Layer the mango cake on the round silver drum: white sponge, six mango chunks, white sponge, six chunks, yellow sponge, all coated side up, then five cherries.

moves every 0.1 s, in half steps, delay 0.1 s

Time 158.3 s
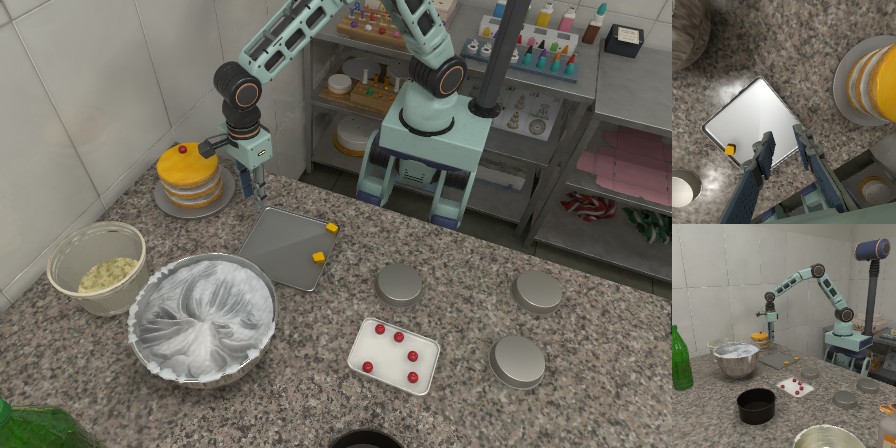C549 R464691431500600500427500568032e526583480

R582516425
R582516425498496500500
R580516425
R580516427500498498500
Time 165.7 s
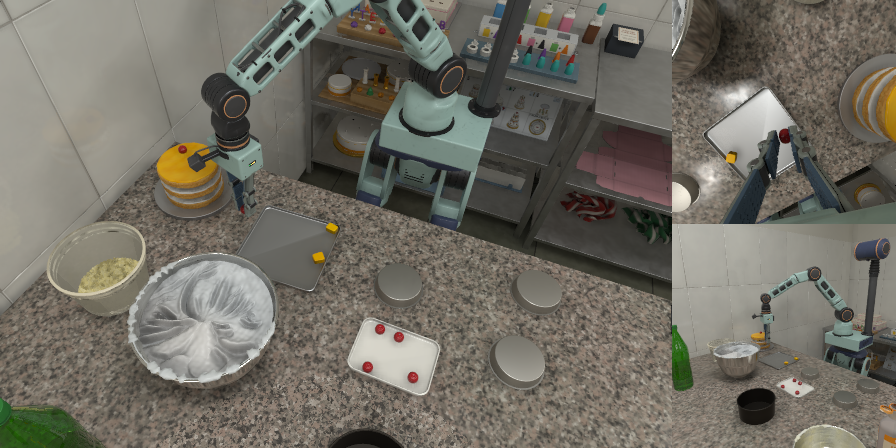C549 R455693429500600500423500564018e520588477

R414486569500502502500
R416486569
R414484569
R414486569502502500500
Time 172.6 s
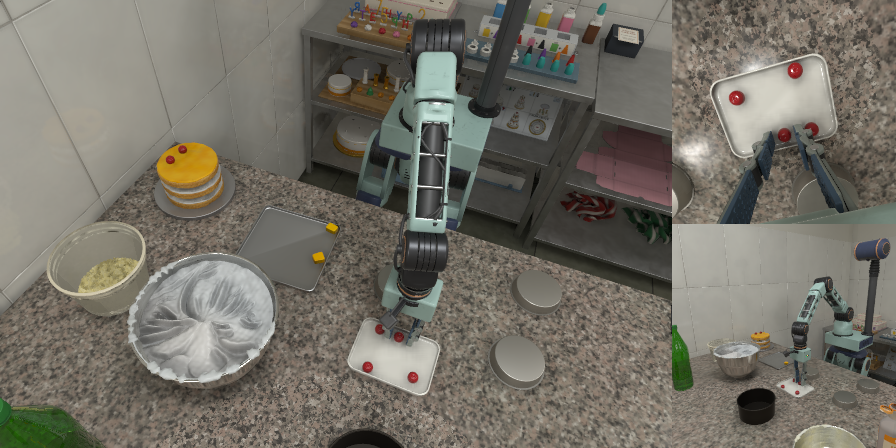C549 R543720365500600500407500537033e549604439

R500500500500500500484
hold
hold
hold
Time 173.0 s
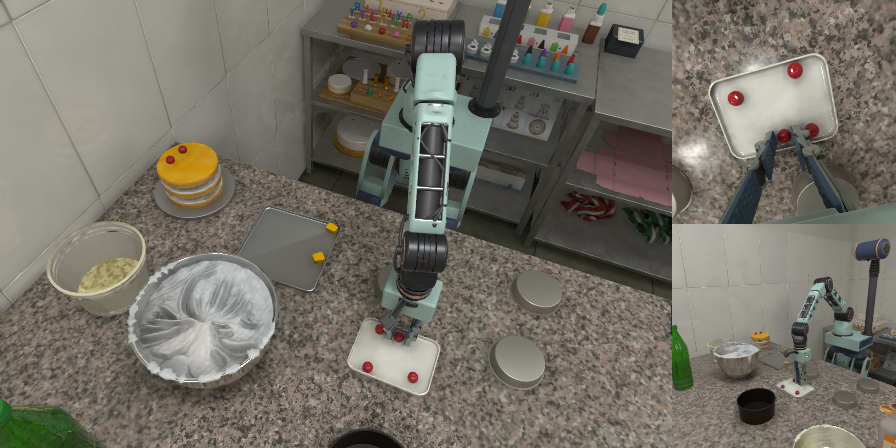C549 R543721365500600500407500537021e549604439

R500498500
R500488500
R500476500
R494460504
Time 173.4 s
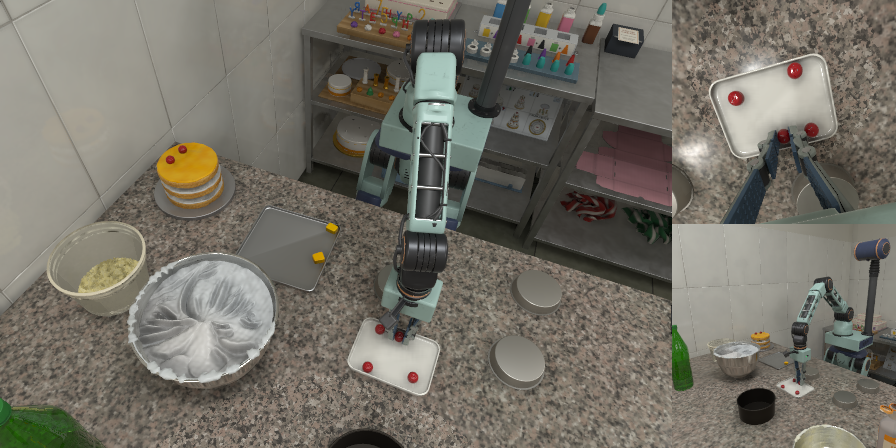C549 R543720365500600500407500537018e549603439

R489450509
R489460511
R491476509
R494490504
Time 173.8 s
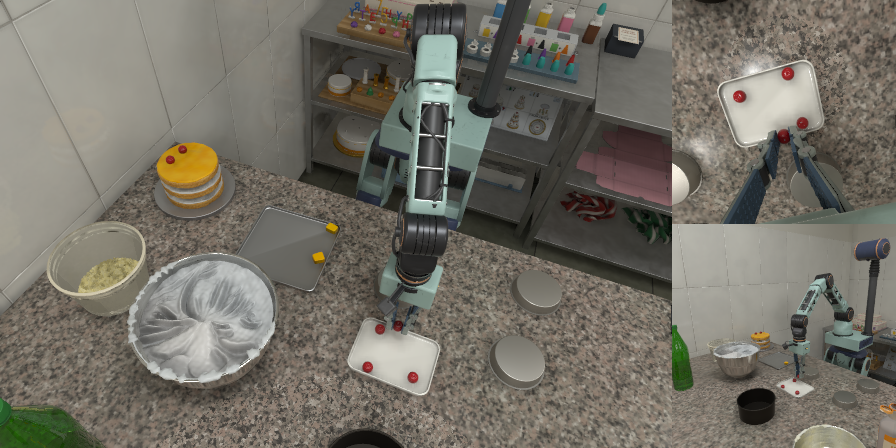C549 R541711367500600499407500537018e549599443

R498496502
hold
hold
R487498511
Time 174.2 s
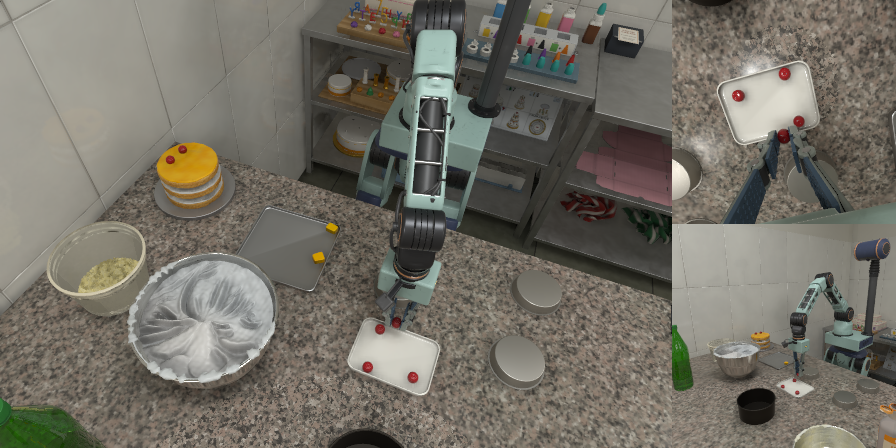C549 R540709367500600500407500537018e548598444

R469494524
R444488541500502500500
R425484555
R414484563500502500500e461474546
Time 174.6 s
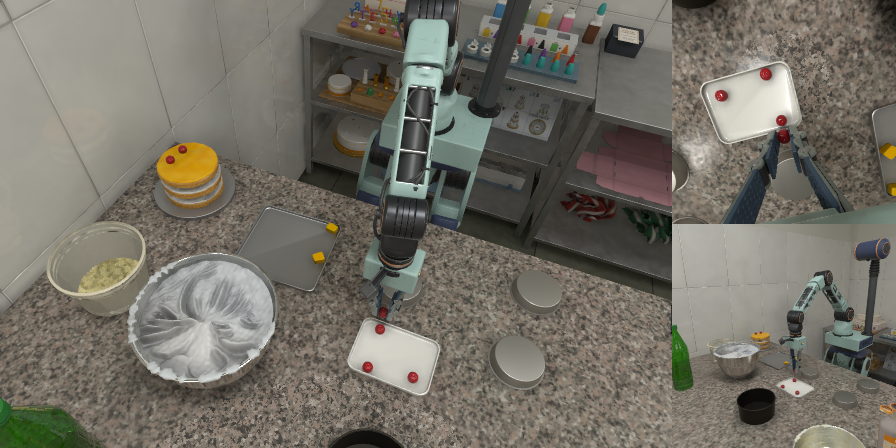C549 R531708374500600500407500538018e546595448

R412482565
R410482568
R412482565502502500500
R412482565
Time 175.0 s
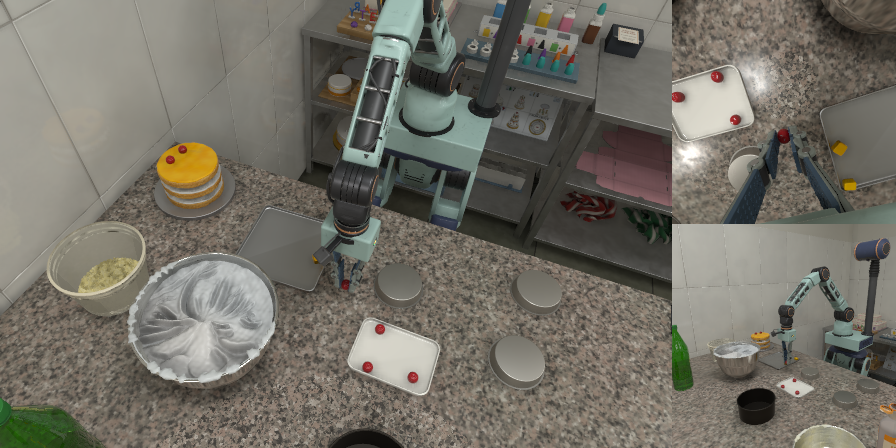C549 R512704388500600499408500538018e538589458

R414482565500502500500
R412482567500502500500
R410482566
R412484565502502500500
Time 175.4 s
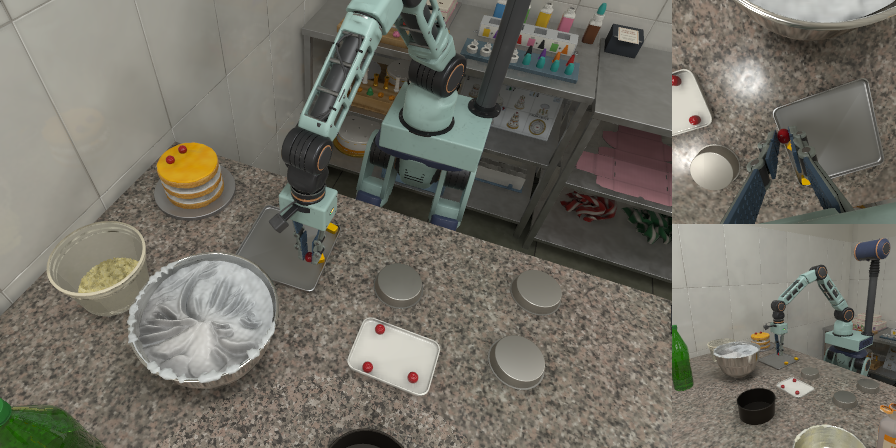C549 R492700402501600499408501540018e532586467

R412484565
R412482565500502502500
R414484565500502502500
R412482565
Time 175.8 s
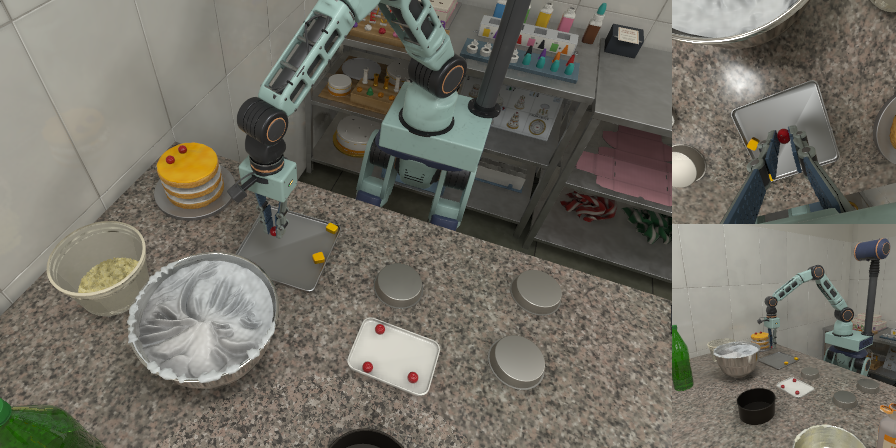C549 R472696417500600500409500541018e526586474

R414484565502502500500
R412484565
R412482565500502500500
R414482565500502500500
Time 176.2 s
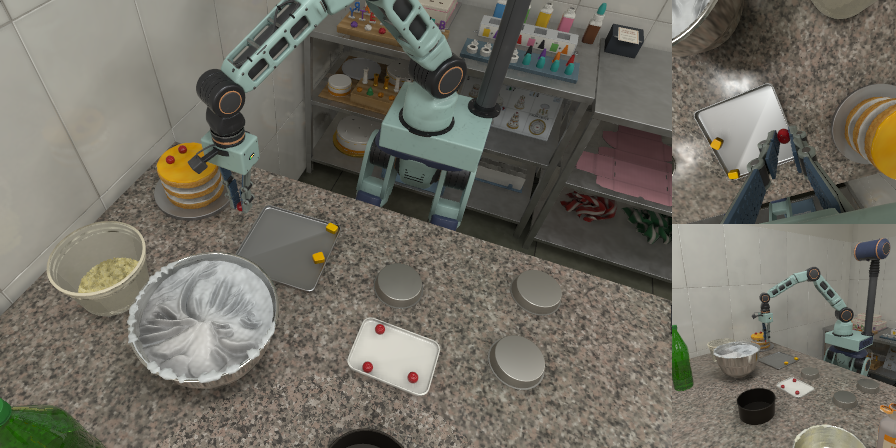C549 R453692431501600500409500542018e518588479

R410482568500502502500
R412484565500502502500
R410484566
R412484563500502500500
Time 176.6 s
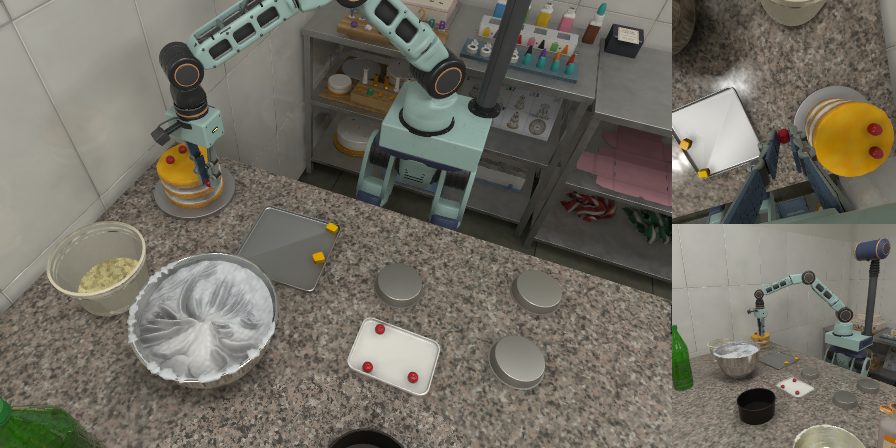C549 R433688446500600500410500543018e509594484

R416486563
R429500554502502502500
R444516541
R469532522
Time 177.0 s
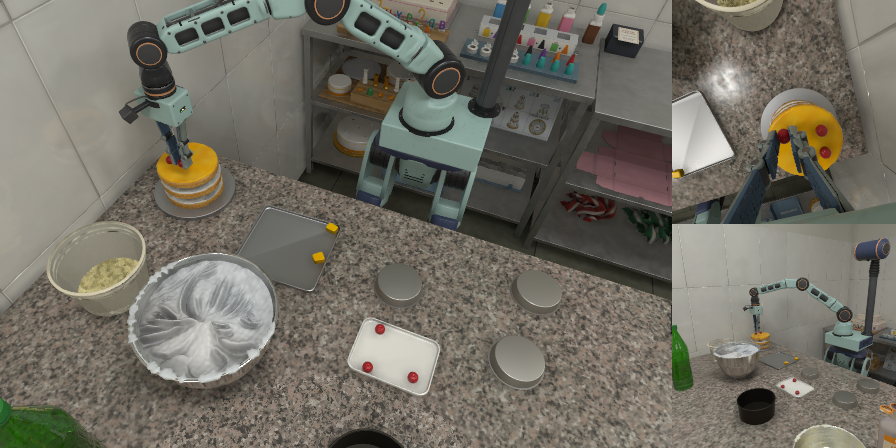C549 R416687458500600500410500545018e498604488

R489542509
R498534500
R500520498
R500508500
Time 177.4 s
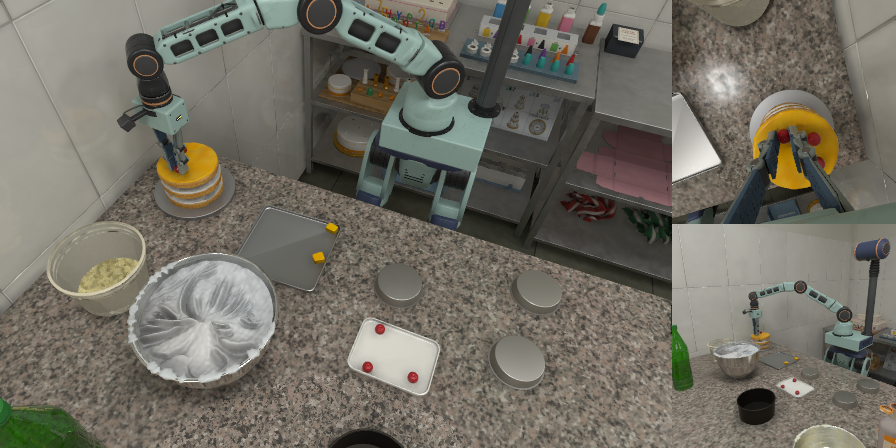C549 R413694460500600501410500545018e495609488

R500502500
hold
hold
R500500500498500500510
hold
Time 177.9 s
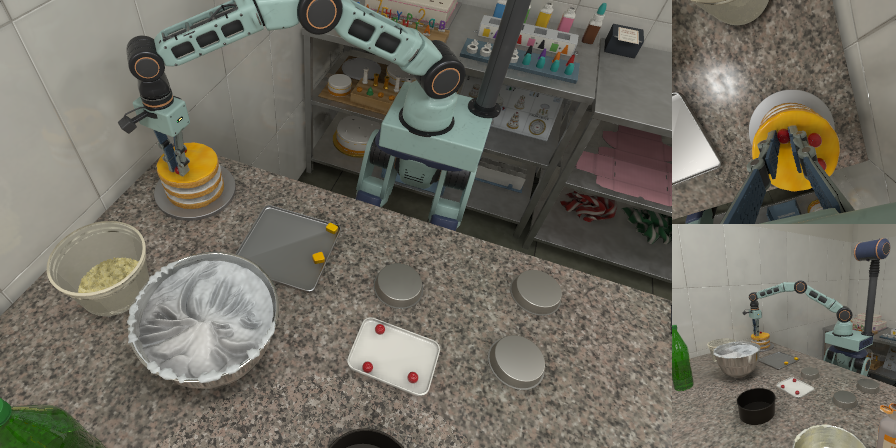C549 R413695460500600501410500545018e495609488

R500500500
hold
R500498500
R500488500
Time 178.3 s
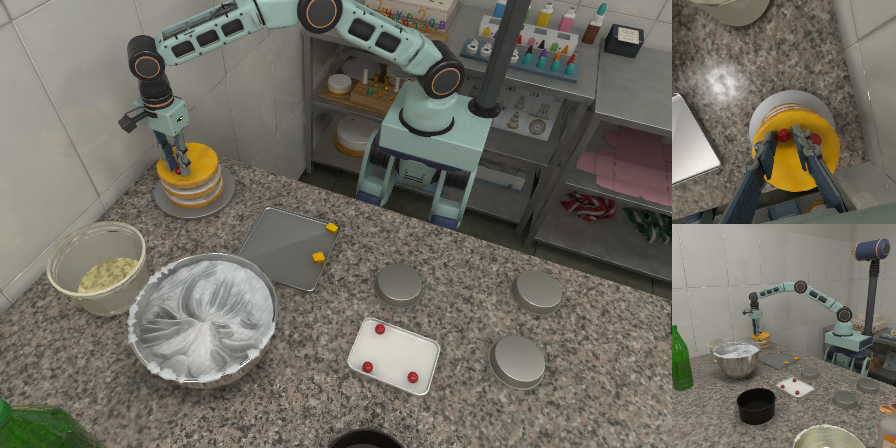C549 R413695460500600500410500545028e495609488

R502474498
R508460494
R517452487
R534458472
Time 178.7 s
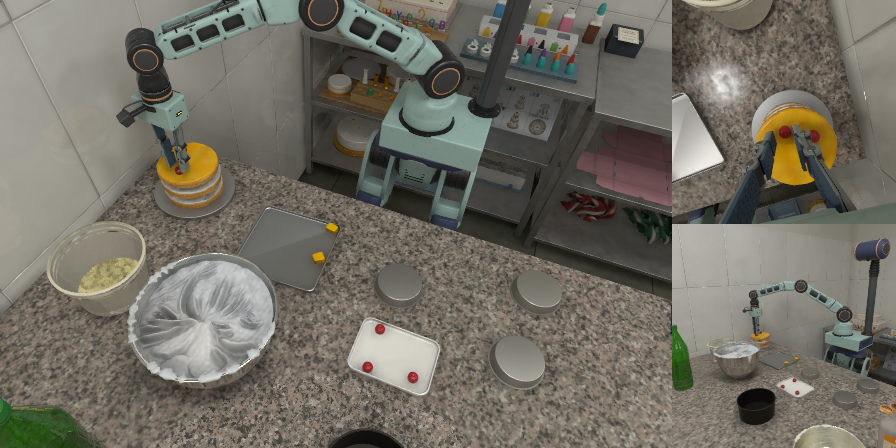C549 R414690460500600500410500545028e496607488

R554474459500498500500
R569494446500496500500e542452491
R582510437500496498505
R586518435502496498500
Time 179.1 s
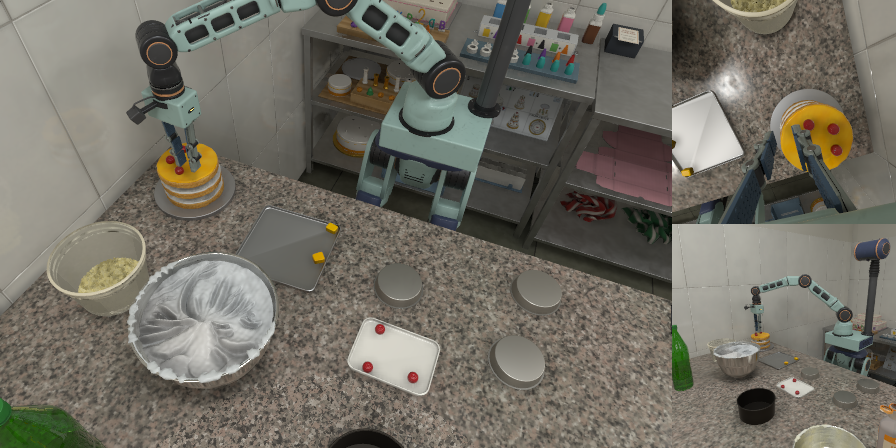C549 R425684451499600500410500543028e504598487

R586520431
R586518431500496500500
R586518433
R586518435500496498500
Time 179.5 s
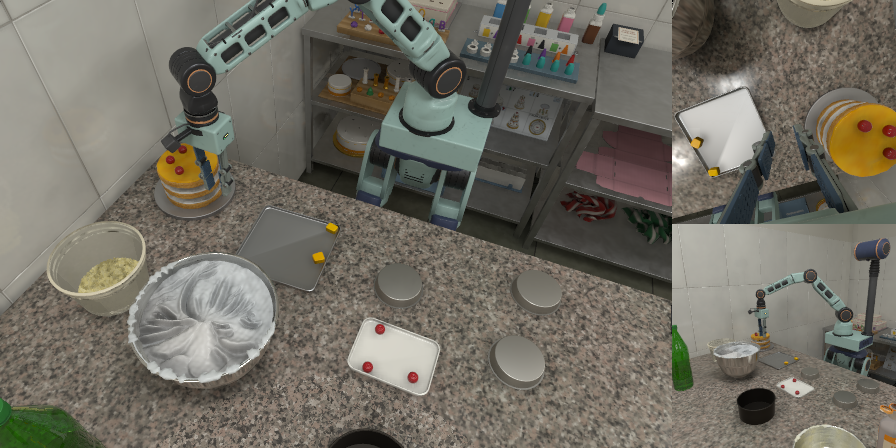C549 R444688436500600500409499541033e514591482

R586520433500496498500
R586520431498496500500
R586520433
R584518433500496500500
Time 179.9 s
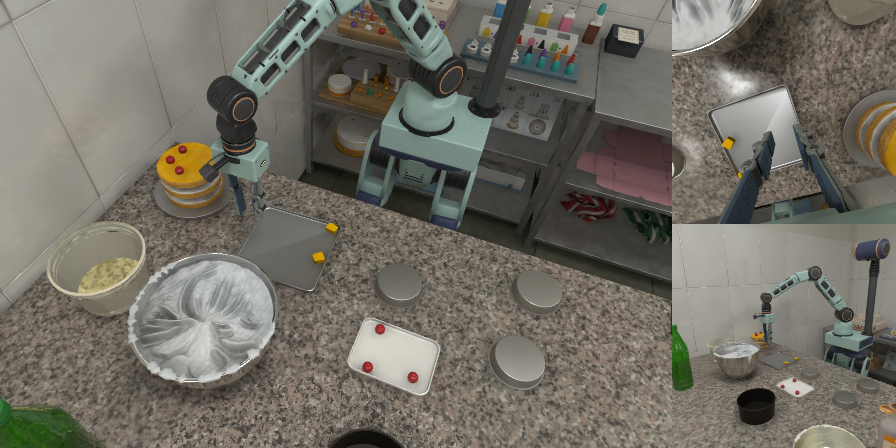C549 R463692422500600500408500538033e522587477

R586518433500496498500
R588520431500496498500
R588520431
R586520433500496500500
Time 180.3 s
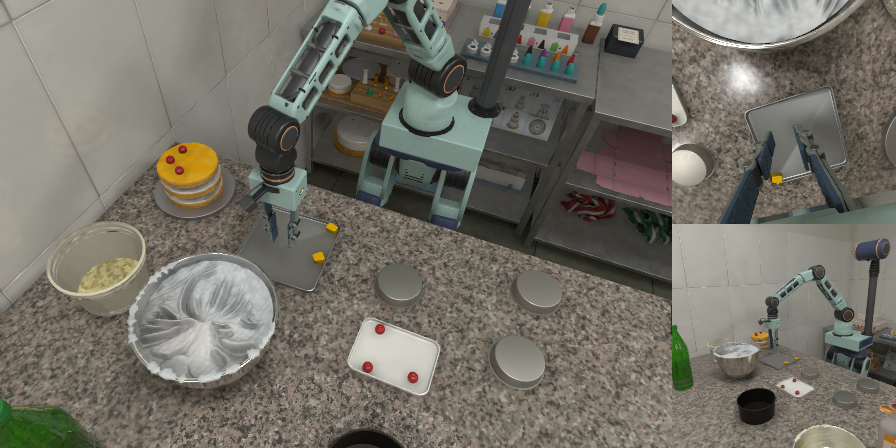C549 R482696407500600500407500536033e528586470

R584518433
R584518433498496500500
R584520433e518516465
R586520433500496498500
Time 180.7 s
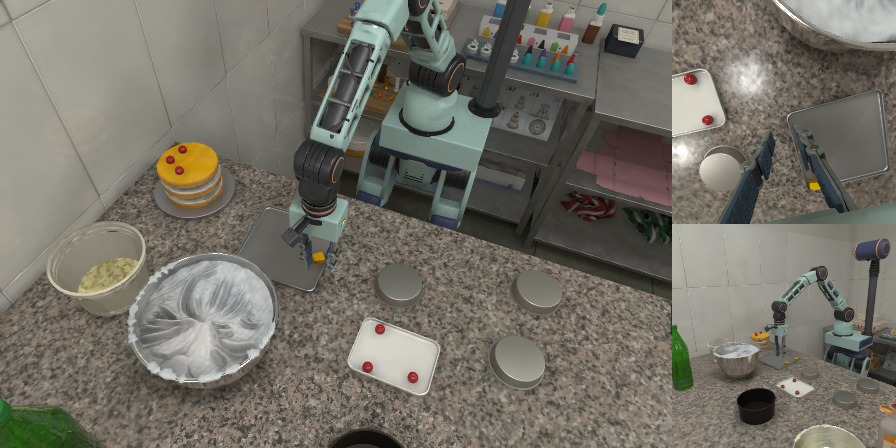C549 R502701392499600500406499533033e534588461

R586520433500496498500
R584520435500496500500
R580522437498496500500
R565522448
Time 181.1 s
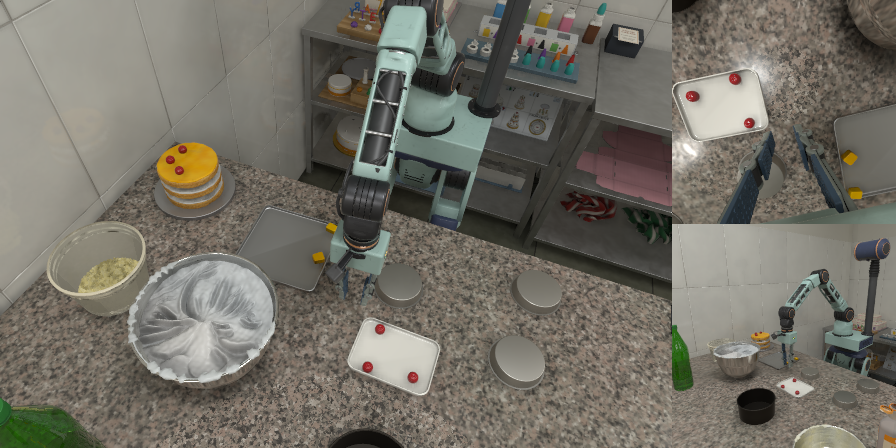C549 R521705378500600501405500531033e539594452

R548522461498498500500
R529518476
R515514487
hold
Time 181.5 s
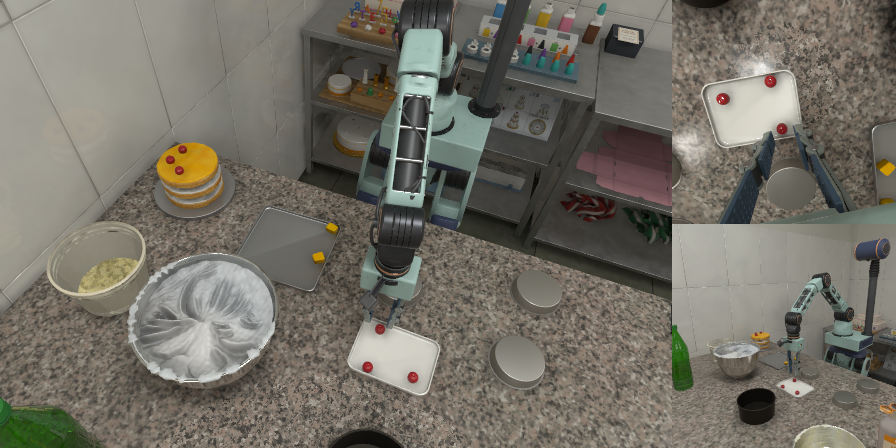C549 R532710369499600500404499529033e544599445

hold
hold
R500500500
R500502500
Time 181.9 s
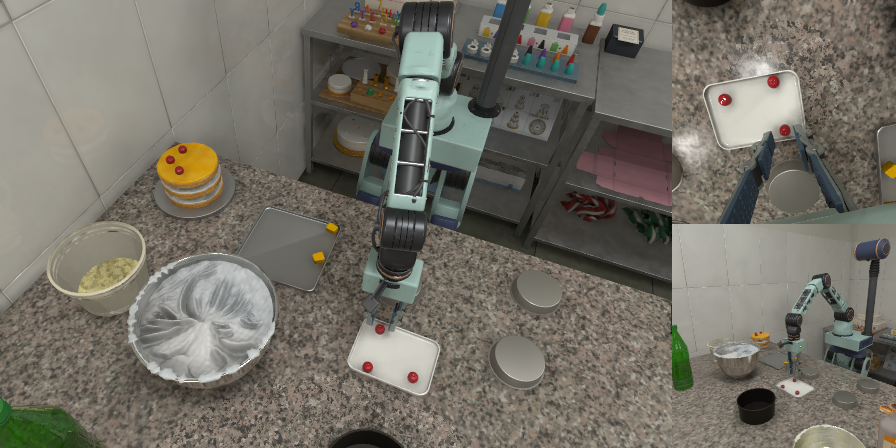C549 R533711368500600500404500529033e544599444

R500510502
R502520502
R502534502
R500542502
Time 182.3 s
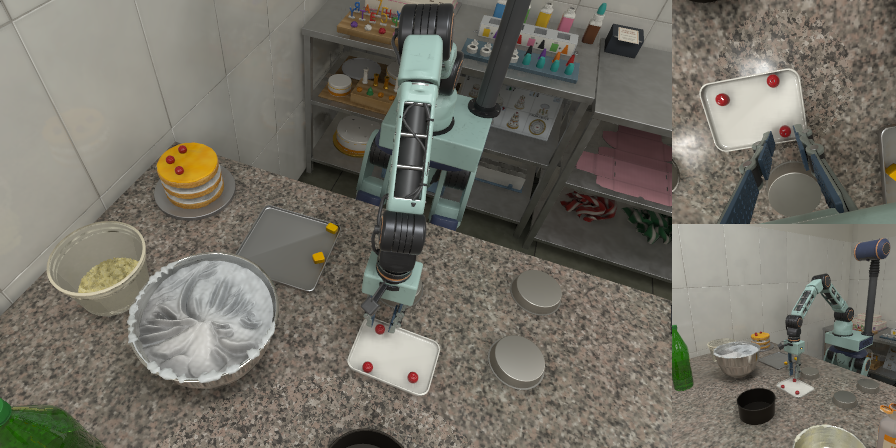C549 R533714368500600499404500529033e544600444

R500536502502500498500
R500522500
hold
hold
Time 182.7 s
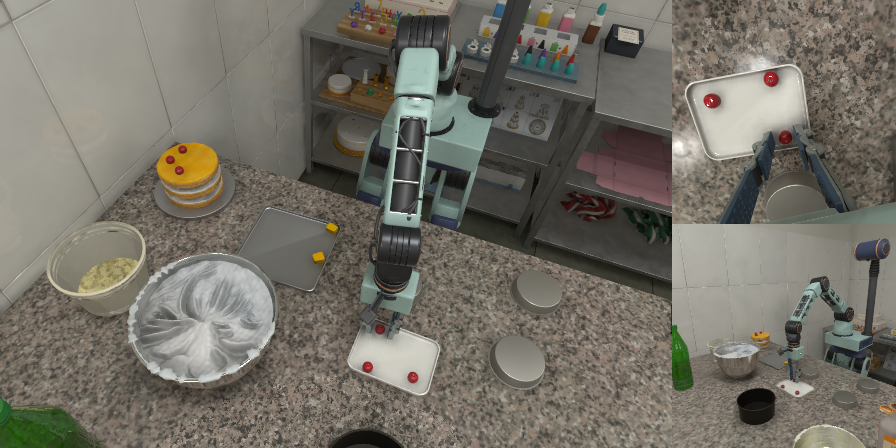C549 R533721368501600500404501529033e543603441

R500500500500500502484
hold
hold
hold
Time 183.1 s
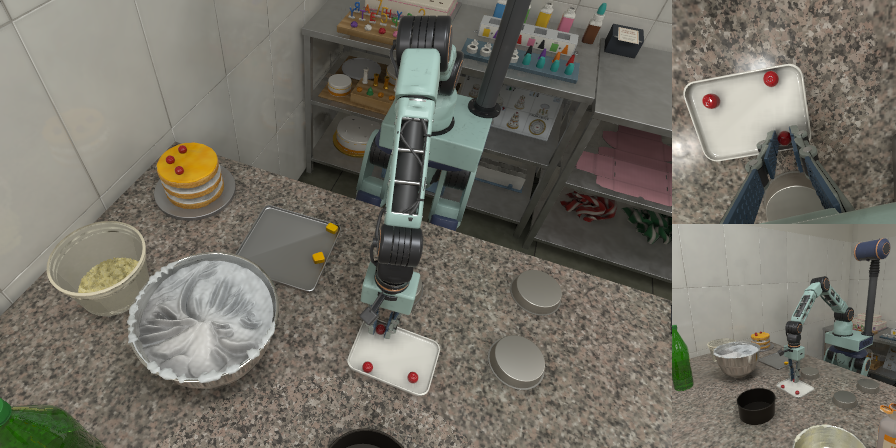C549 R533721368500600500404500529018e543603441

R500498500
R500488500
R498476502
R494460504
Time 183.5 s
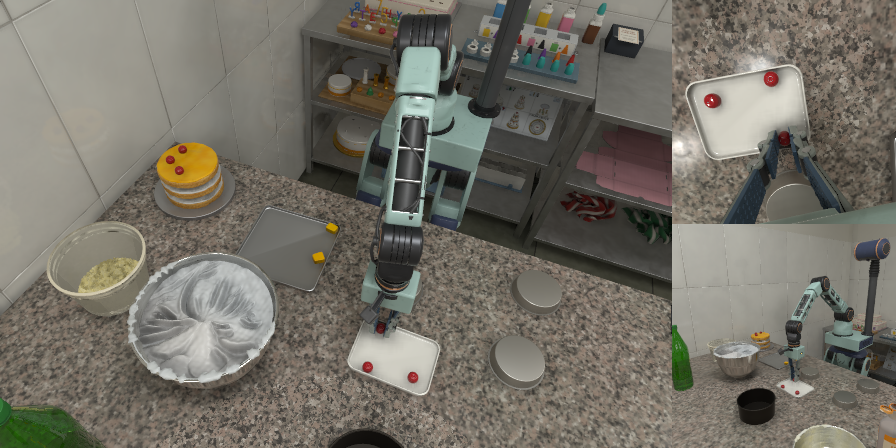C549 R533719368500600500404500529018e543603441

R491452509
R489458511
R489474511
hold
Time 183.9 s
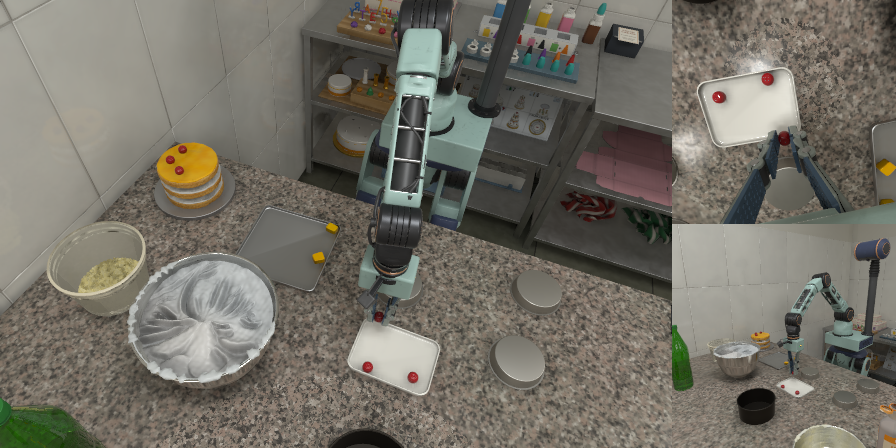C549 R531710370500600500404500529018e543598445

R498498500
hold
R500500500
R498500502
R489498511
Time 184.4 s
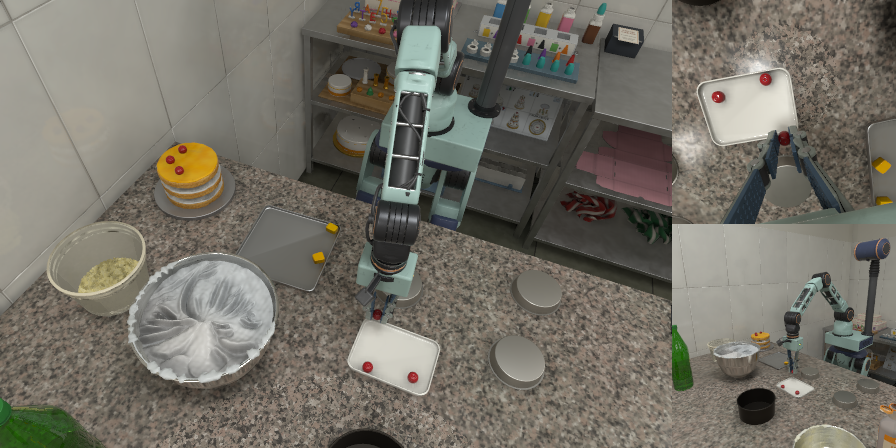C549 R530709371500600500404500529018e543597446

R475494522
R454488539500502498500
R437484556
R424482569500504500500
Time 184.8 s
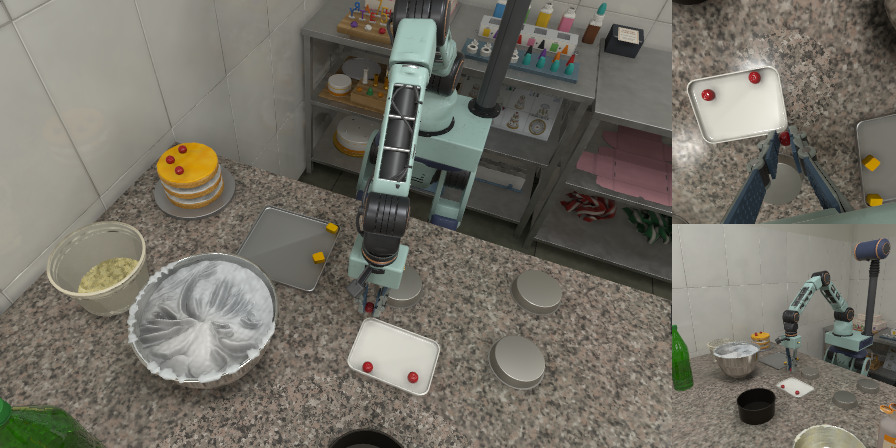C549 R525708375500600500404500530018e541595450

R420482571500504500500
R418482573500504500500
R420482573500504500500
R420480573500504500500
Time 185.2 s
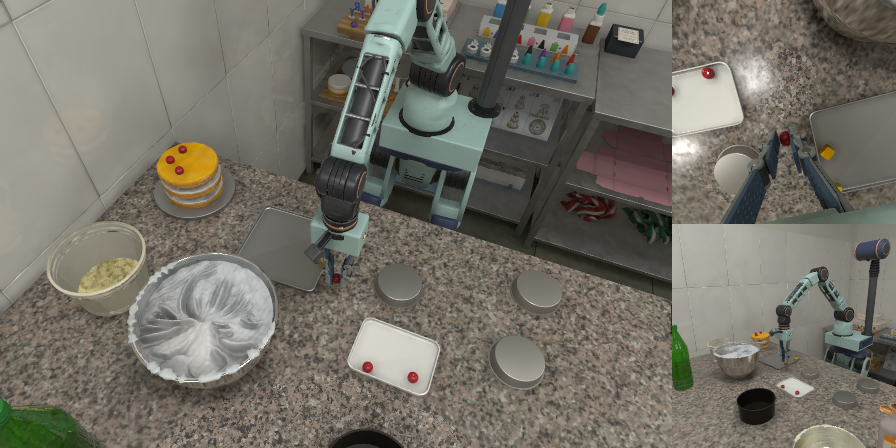C549 R507704391500600500405501532018e535589460

R418480571502504500500
R418482571502504500500
R416482573
R418480575500504500500
